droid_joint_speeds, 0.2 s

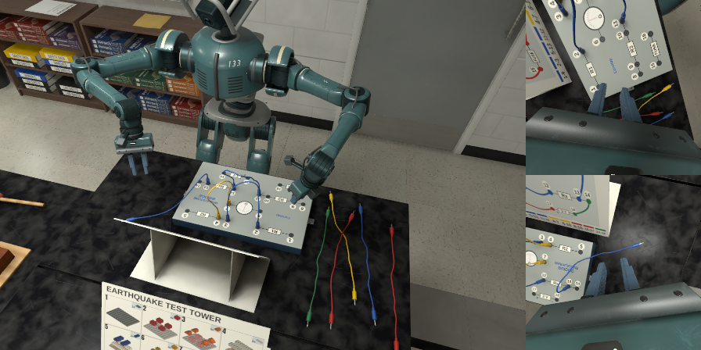R joints 96 43 -91 104 -97 76 37, 516 -144 1020, 31 14 -94, 43 -90 1, 26. L joints 102 63 -106 80 -67 91 71, 465 378 994, -16 -25 -96, -82 57 -1, 26. Torso joints 406. Base. Camera 1206 442 1883, -66 -16 -73, -26 97 2

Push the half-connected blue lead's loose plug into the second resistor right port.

[-0.16, -0.07, -0.19, 0.26, -0.91, 0.01, 1.76, 0.76, 0.00, 0.00, 0.00, 0.00, 0.00, 0.00, 0.00, 0.77, 0.000, 0.000, 0.000, 0.00]
